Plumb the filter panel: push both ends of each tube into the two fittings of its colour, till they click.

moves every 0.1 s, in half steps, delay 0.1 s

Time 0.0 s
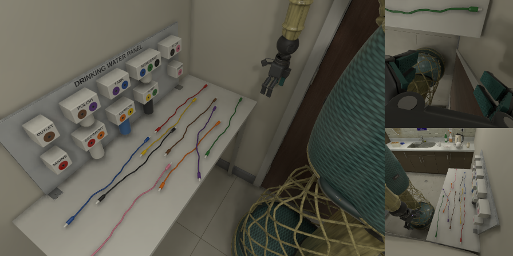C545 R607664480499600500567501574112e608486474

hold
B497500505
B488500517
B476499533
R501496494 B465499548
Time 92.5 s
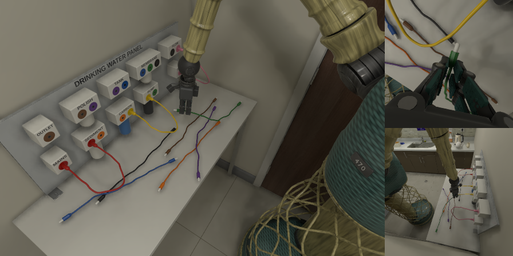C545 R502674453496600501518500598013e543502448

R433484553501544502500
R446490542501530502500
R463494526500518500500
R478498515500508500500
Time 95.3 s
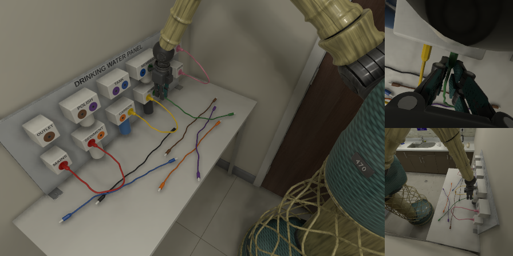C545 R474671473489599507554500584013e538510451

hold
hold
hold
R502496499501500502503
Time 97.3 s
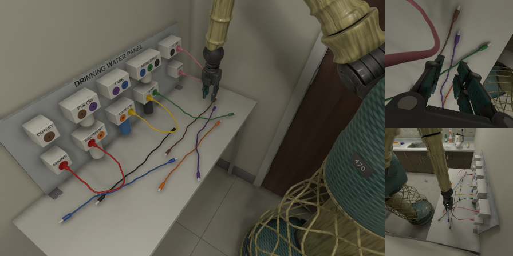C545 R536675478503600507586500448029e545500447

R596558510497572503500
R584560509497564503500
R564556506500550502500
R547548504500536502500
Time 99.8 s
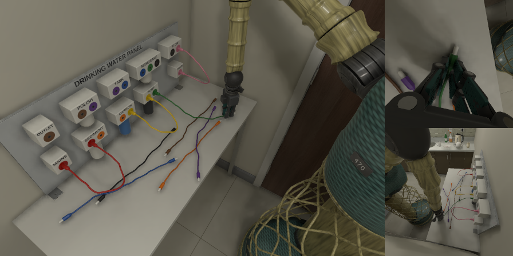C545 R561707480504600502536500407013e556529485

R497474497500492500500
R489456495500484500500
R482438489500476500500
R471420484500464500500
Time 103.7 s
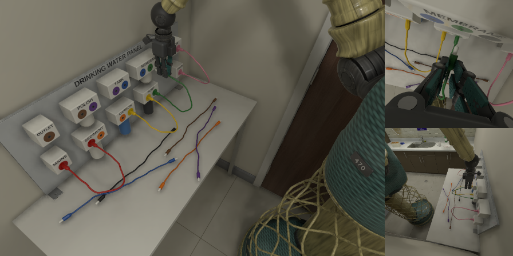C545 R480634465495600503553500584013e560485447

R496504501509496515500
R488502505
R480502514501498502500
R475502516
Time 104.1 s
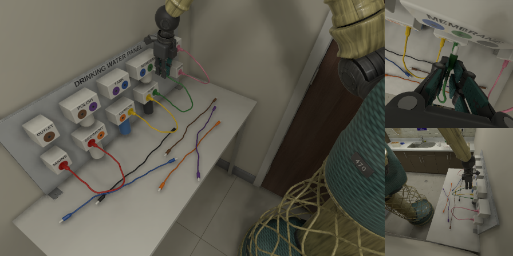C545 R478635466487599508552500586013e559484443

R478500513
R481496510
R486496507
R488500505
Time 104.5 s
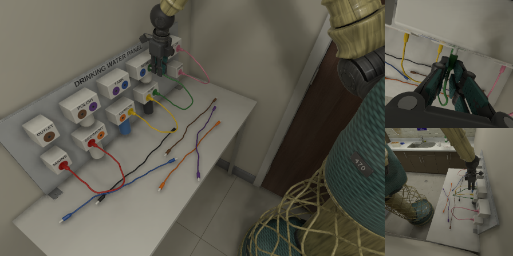C545 R474635469488599508551500586013e557486445

hold
hold
R483500508498500500500
R476498513497500497500
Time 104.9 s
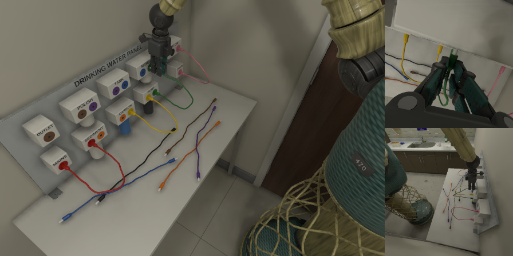C545 R474635469488599508551500586013e557487445

R471498515500500500500
R471502515504500507500
R471504515510500517500
R471506515512500519500
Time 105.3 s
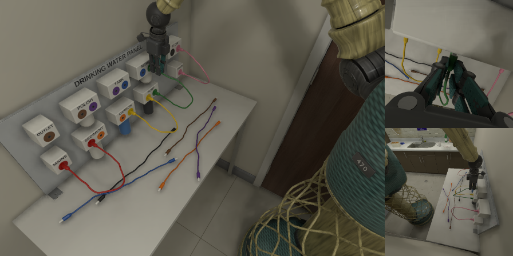C545 R472635470489599506552500586013e556489448

R471504515507500512500
R473500516501498502500
hold
R474502512
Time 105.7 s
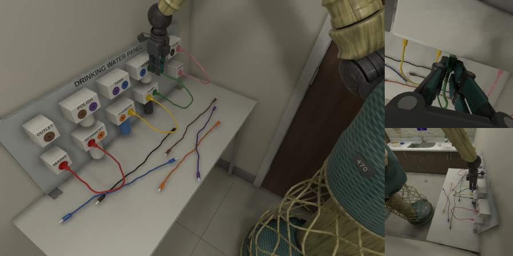C545 R472635471487599508551500586013e556488446

R474502512
hold
hold
R476500513500500502500
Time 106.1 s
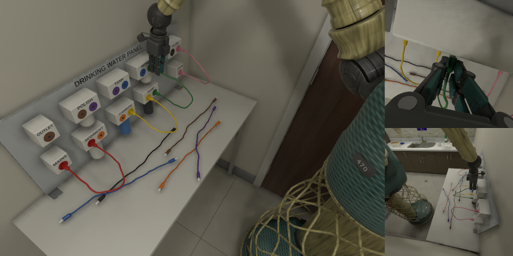C545 R472635471487599508551500586013e556489446

R476498513497500497500
R478498513497500497500
hold
R481504512506500510500
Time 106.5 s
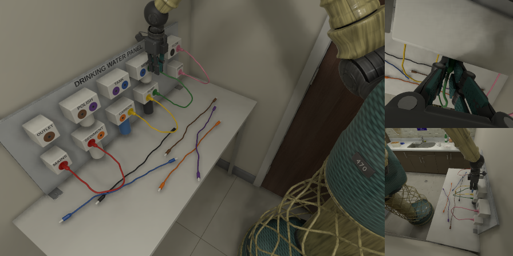C545 R471635471491600505552500586013e556490449

R481506510510500517500
R483508508512500519500
R483508508512498518500
R483504510504498507500e499500498
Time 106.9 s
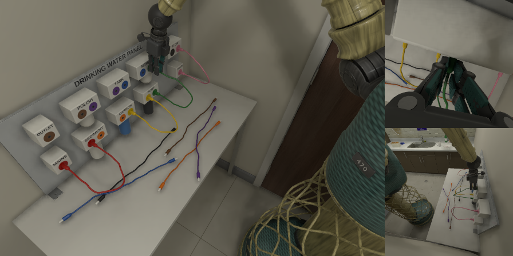C545 R471635471483598510552500585013e555488445

R483500510497498495500e504512524
Re501512521
R483502510
hold
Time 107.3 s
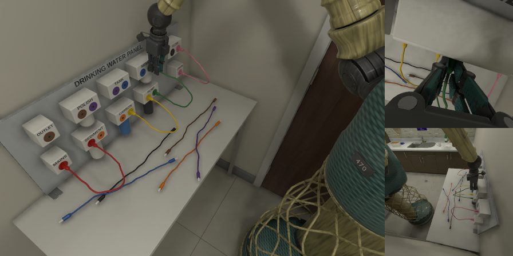C545 R471635471485598509551500586013e556488446

hold
R491502504
R498502501501500502510
R498502500500500502508
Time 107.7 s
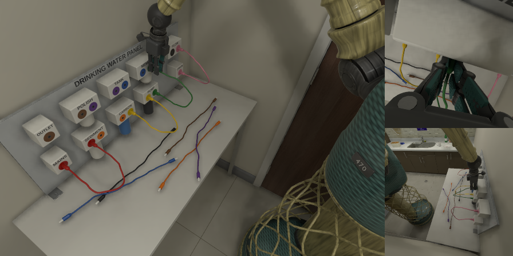C545 R471635471485598509551500586013e556488446

hold
hold
R502498499
R510498492499502496500
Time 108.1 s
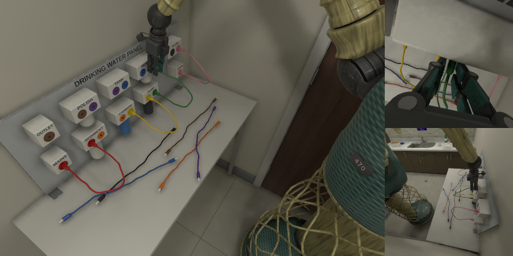C545 R470635471484598509551500586021e556488447

R518500488496502491500
R520500485493502488500
R522498487492502490500
R522498487492504490500
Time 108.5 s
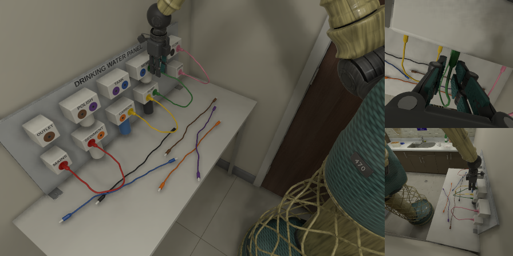C545 R474635469491599506553500585021e557488447

R520498486494504490500
R511498488496502493500
hold
hold
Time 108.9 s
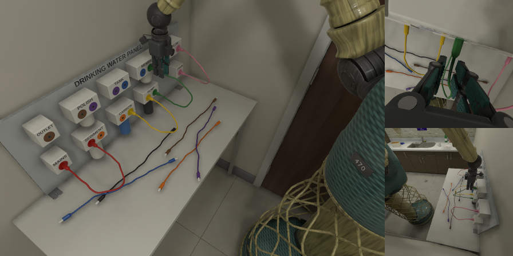C545 R477635467497600502554500584021e558488449

R502498500500500500479
hold
R500498498
hold
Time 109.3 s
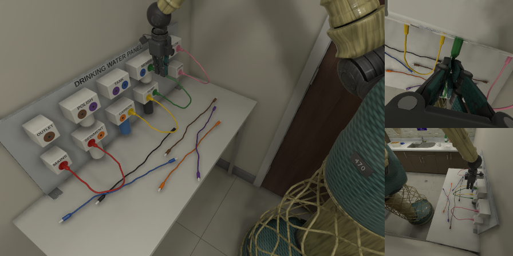C545 R477635467497600502554500584005e558488449

hold
hold
R493502502
R488504507
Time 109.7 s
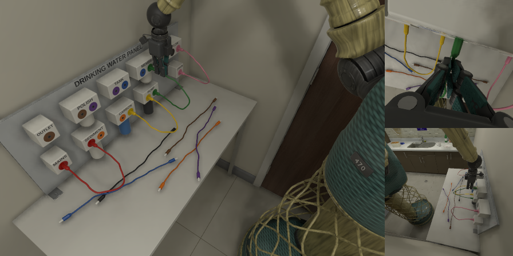C545 R477635467497600502554500584005e558488449

R483504510
R481504512
hold
R483502510
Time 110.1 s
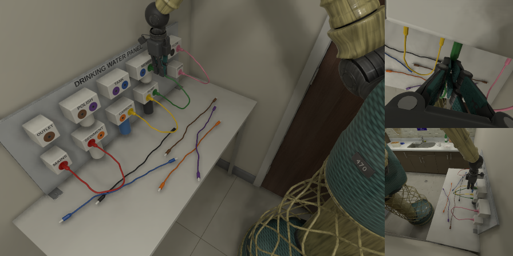C545 R476636468498600501554500584005e557490450

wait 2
R482504512
R481506512
R478504513
R478500513
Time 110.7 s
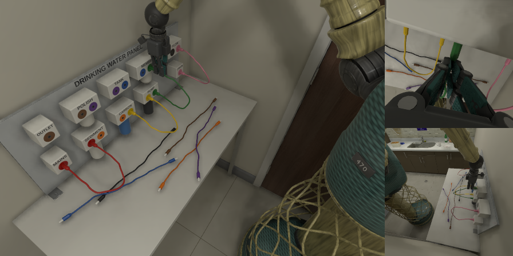C545 R476636468499600501554500584005e557491451

hold
R480502514503500505500
hold
hold
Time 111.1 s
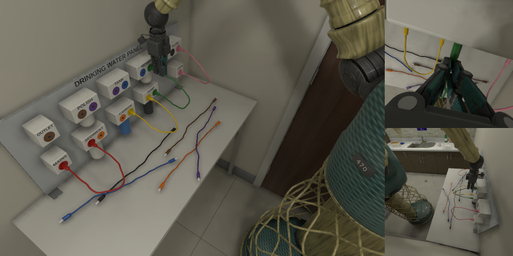C545 R476635468499600501554500584005e557491451

R488500507
R498496501503500505521
hold
R495498503
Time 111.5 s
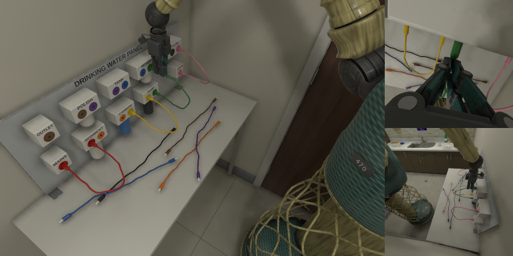C545 R476635467498600501554500584007e557489450

hold
hold
hold
hold
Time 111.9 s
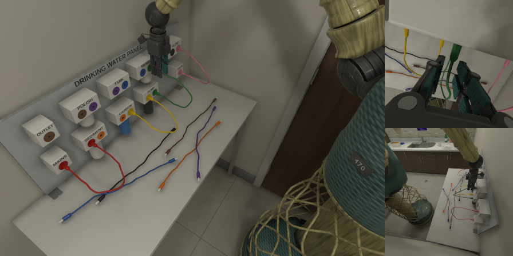C545 R476635468497600502554500584027e557489450

hold
hold
hold
R505490495500500500503
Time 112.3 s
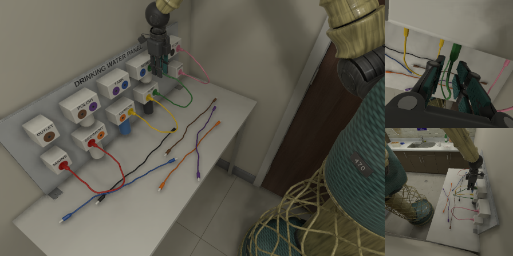C545 R476635468497600502554500584027e558489450

R510480492500502500500
R520472485500506500500
R532470473500510500500
R545478462500518500500
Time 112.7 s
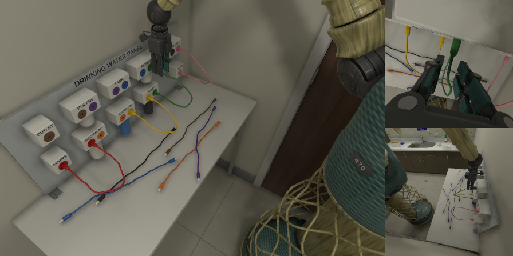C545 R478632467497600502555500583030e560486448

R557490453500526500500
R568512445500538500500e507468442
R571534440500546500500e490478434
R573556440500552498500e470494431
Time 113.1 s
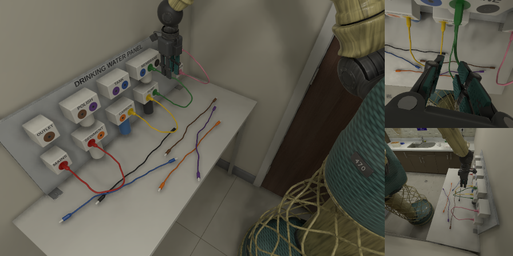C545 R489630457497600503571501571030e564478437

R569572441500556500500e455508433
R562584443500558500500
R555588446500560500500
R550594449498560500500
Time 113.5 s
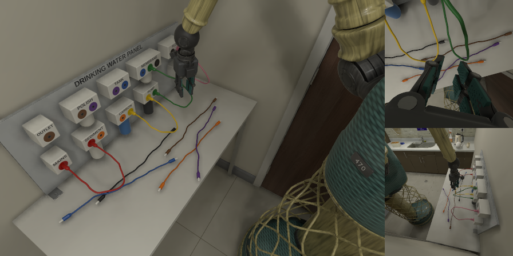C545 R504645444498600504593500536030e554479422

R545598454498560501500
R540602456500558502500
R535602459500556500500
R521594466500552500500
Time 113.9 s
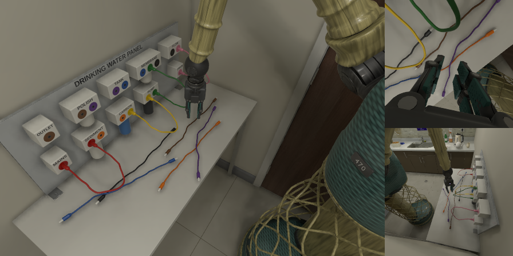C545 R514666434500600504600500491030e538492415

R508586477500548502500
R487576495500540502500
R466564510498532501500
R442550526498522501500
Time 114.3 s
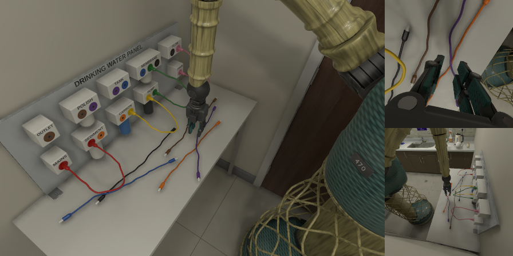C545 R516686429502600504590500456030e525509415

R424536540500516500500
R415522549500510500500
R415512549
R427506543
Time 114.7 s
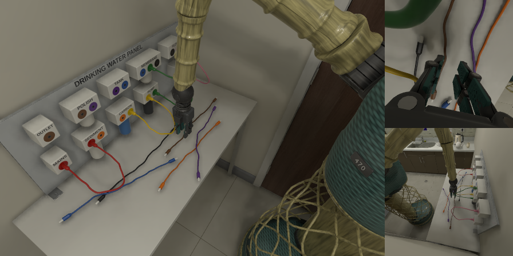C545 R500695437503600503583499444030e519520416

R444502535e492520508
R461500523
R476498513
R491498504
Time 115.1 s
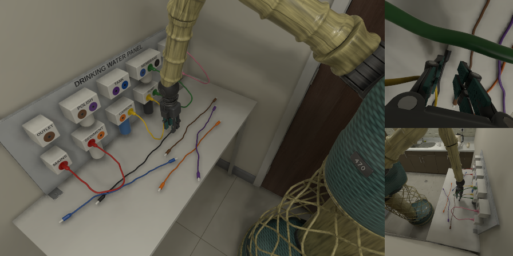C545 R487696445503600503583499444030e517524417

hold
hold
R500528502500504500497
R500556502500508500500
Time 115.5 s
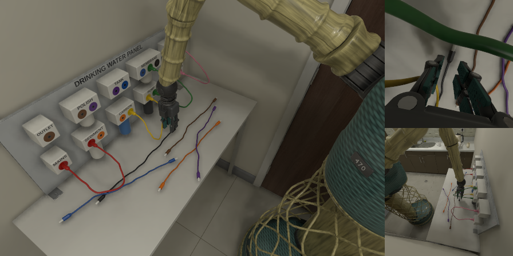C545 R486696446502600503583500444030e516525417

R501560502
R500542502
R502520500
hold
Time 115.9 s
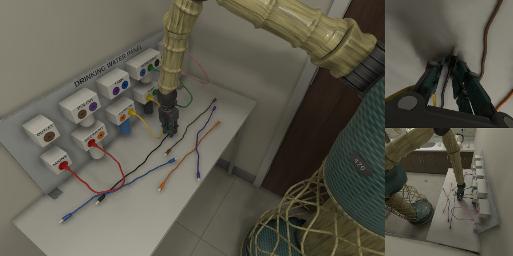C545 R486707447503600503581499441027e513535419

R502502499502500500473
hold
hold
R500502500
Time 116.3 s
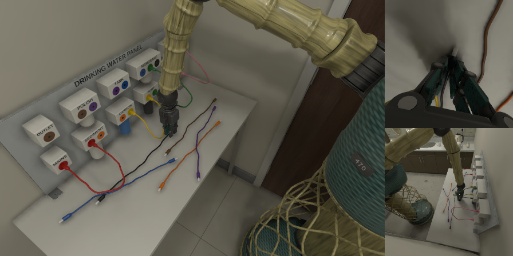C545 R486707447502600503581500441014e513535420

hold
hold
R510500494500498500500
R522496487500494500500
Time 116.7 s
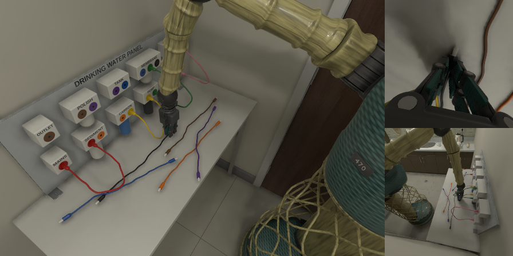C545 R486707447502600503581500441013e513535419

R541486475500490500500
R558476467500484500500
R578466462500476500500
R590458461500470500500
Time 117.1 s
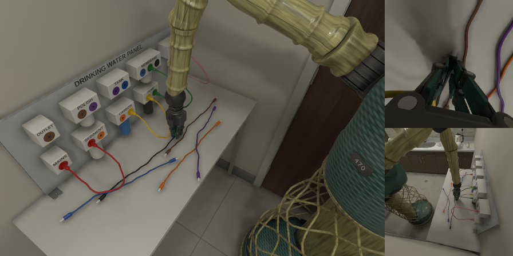C545 R496704441501600504586501450013e515530420

R597448467499464498500
R596438479499460498500
R589426500499456498500
R578418520500454498500
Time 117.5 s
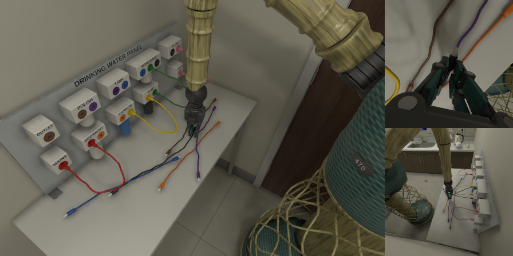C545 R517692435500600503597501476013e523516424

R560412540500452498500
R541408558500452498500
R525408572500452498500
R510410581500452498500
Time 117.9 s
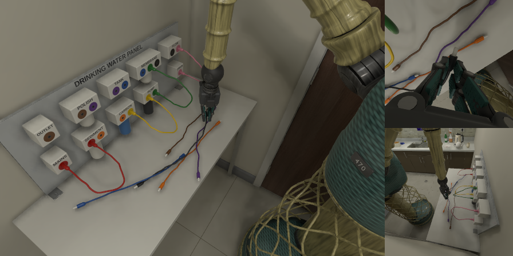C545 R529673444499600503599501512013e539498432

R497416584501454496500
R485422583503456497500e586450542
R477430583502458499500e582464550
R474436580500462498500
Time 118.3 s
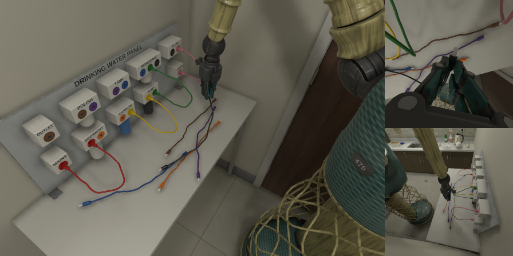C545 R528655461498600502589500545013e559484442

R471444575500466498500
R470450569502468499500
R470456562502470500500
R467460556500474500500
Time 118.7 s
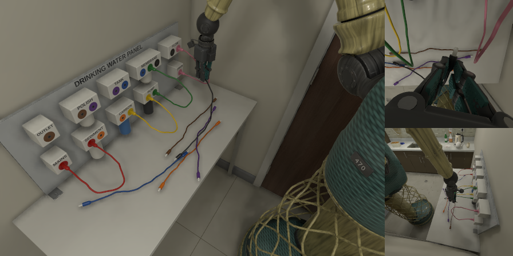C545 R521644477498600502575500566013e574480453

R468466552500478500500
R469472550500480500500e515508522
R468476544502484500500e500506508
R468480535502486499500e496508509
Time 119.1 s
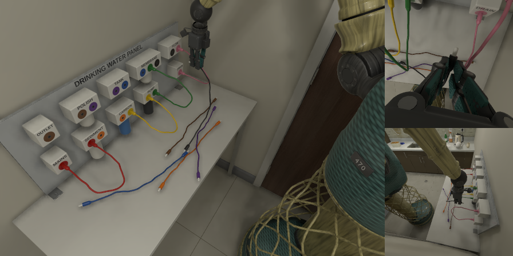C545 R514637489498600501563501578013e581481461

R470484529502488499500e490510506
R474488529500490500500e484508498
R475492525500492502500e485508500
R476494521500494500500e490510508
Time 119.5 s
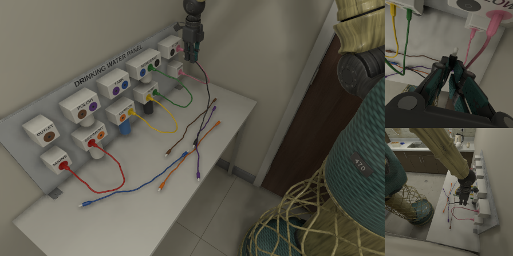C545 R508634496498600501556500583013e579483462

R480496515e491512510
R485498511
R488498505
R493498502
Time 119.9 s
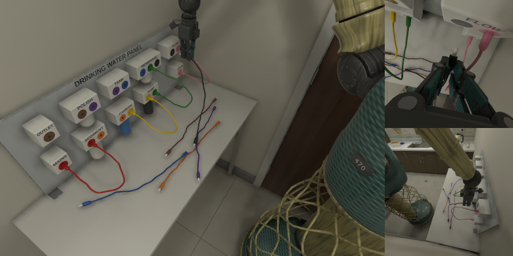C545 R504634499499600501554500584013e577485464

hold
hold
hold
R494504499506500510500
R487508501512498518500
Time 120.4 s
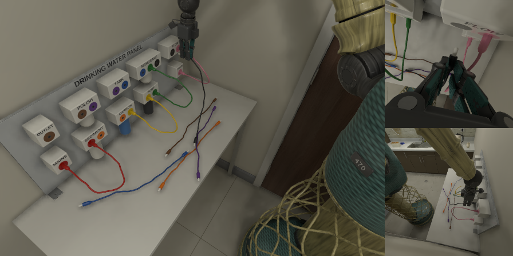C545 R503634500498600501554500584013e577485464

R482506506509498515500
R479500511
R478500515
R478500515
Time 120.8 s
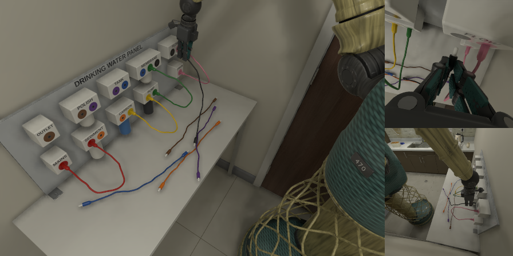C545 R500635501489599507554500584013e576485463

R481500512
R484496506
R491496502
hold
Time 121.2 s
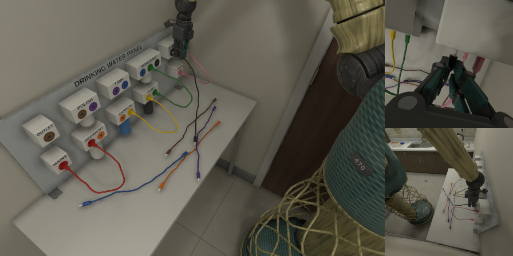C545 R495635504490599506554500584013e574488465

hold
R488494507500500500500
R479494511499500498500
R474494514
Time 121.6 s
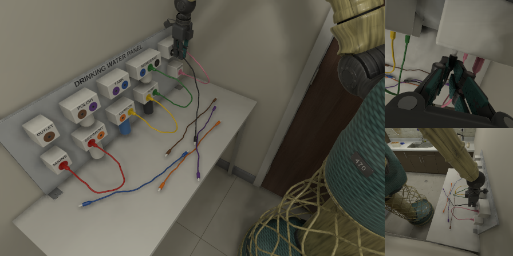C545 R495635504491599505554500584013e573488465

R476496513504500507500
R476500513511500515500
R476502513512500518500
R474500512507500512500
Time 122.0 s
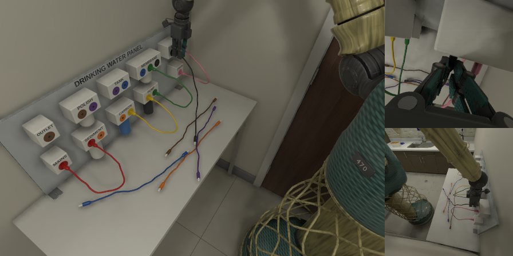C545 R494635505491599506554500584013e572489465

R474496514503500505500
R474496514501500502500
hold
hold
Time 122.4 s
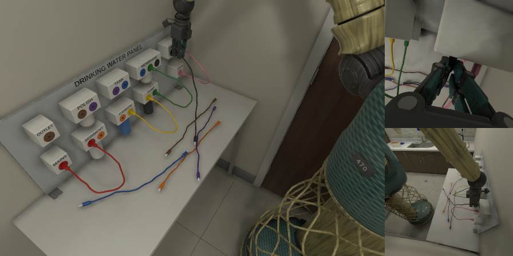C545 R493635505490599507554500584013e571489465

hold
R481496510500498502500
R483492510497498497500
R483492510499500498500
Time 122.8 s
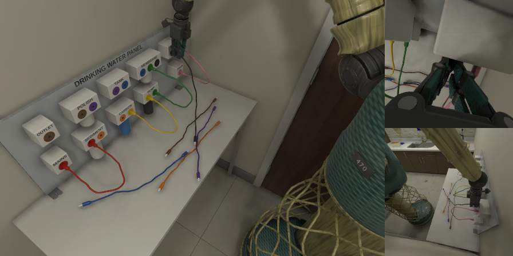C545 R493635505491599506554500584013e571490466

hold
R483498508506500508500
R483502508511500515500
R483504508512500519500
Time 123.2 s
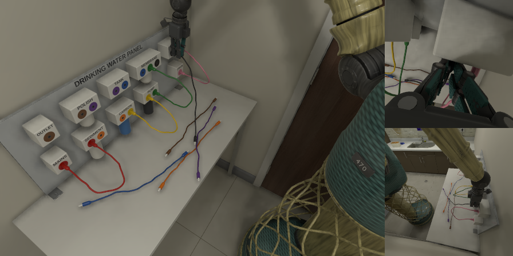C545 R493635506493600505554500584013e571490466

R483504508512500519500
R483500510504500507500
R481496510499500498500
R481496512497500497500
